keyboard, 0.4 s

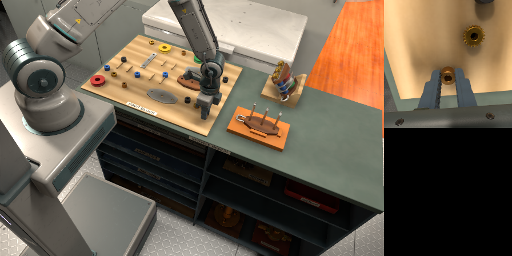R 106 756 718, 0 100 0, 41 0 91, 18. Base. Camera 1585, 6 76 65, 100 -7 0

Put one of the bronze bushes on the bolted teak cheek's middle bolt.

> d2 r22 w1 x18
